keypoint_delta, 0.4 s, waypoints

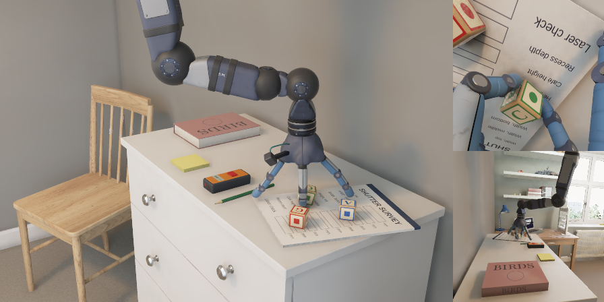R 170 531 1049, 6 100 -1, 11 0 99, 30, tips 0 -22 147, 103 0 138, 0 24 147, -102 0 138. Base. Camera 556, 0 38 93, 100 0 0

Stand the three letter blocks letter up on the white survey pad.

R501503499495500517492500487t500503499i505500496m500495498r500500500 B500500500
